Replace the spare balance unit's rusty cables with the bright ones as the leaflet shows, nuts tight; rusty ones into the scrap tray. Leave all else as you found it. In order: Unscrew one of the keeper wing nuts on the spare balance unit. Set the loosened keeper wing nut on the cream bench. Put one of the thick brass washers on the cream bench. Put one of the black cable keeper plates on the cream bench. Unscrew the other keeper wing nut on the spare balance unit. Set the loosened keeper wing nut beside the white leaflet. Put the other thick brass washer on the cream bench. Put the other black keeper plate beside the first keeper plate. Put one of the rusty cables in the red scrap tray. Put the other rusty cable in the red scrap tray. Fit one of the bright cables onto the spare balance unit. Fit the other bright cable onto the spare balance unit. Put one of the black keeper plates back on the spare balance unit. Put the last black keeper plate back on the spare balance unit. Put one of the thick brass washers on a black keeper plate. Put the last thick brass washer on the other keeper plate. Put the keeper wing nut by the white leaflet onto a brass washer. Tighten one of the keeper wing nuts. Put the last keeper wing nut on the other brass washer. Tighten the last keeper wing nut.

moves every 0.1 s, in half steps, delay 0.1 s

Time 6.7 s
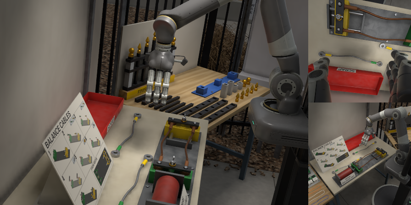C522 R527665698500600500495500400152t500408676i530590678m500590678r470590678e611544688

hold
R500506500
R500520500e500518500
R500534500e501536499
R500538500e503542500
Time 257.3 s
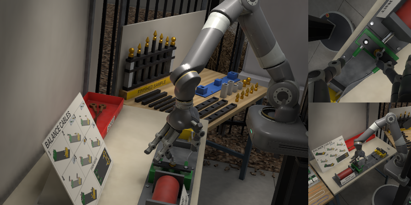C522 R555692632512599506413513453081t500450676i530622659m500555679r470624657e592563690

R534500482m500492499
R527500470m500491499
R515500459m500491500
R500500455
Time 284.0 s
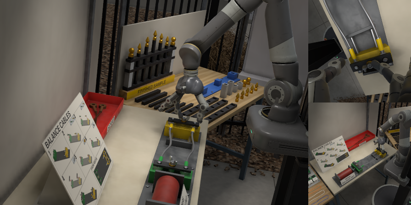C522 R565693712512599492418514555068t500450676i530624657m500541677r470624657e621551700

Rm500509501
Rm500508501
Rm500507500
Rm500506500
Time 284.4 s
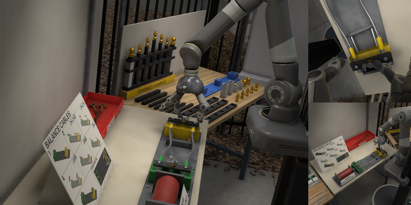C522 R565693713512599492417514555074t500450676i530624657m500547678r470624657e621551700

hold
R499500501500506500500
R494500500500526500500
R489502498500546500500m500503500e499502507
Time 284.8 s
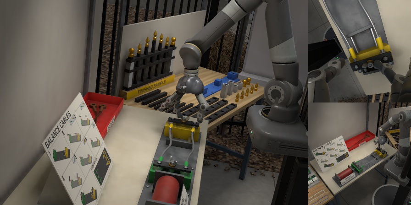C522 R565693713511599492418514556076t500450676i530624657m500549678r470624657e621551700

R487502497500556500500
R487502499500560500500
R486502501500560500500m500502500
R486502501500558500500
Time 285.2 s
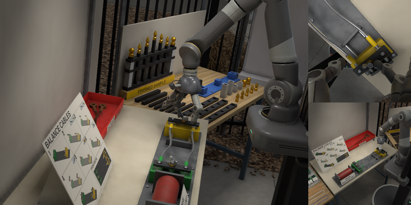C522 R562693712508599488446514583076t500450676i530624657m500549678r470624657e621551701

R489502504500558500500
R490502505500560500500
R489502506500560500500
R491500508500560500500
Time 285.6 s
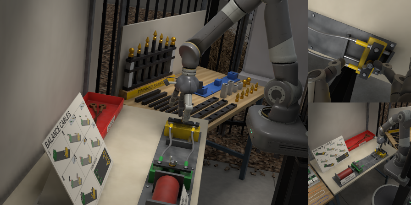C522 R558693712501599487492513599074t500450676i530624657m500548678r470624657e620551700

R495500509499560499500
R498502509497560500500
R498502509500562500500
R501502508500562500500m500504501
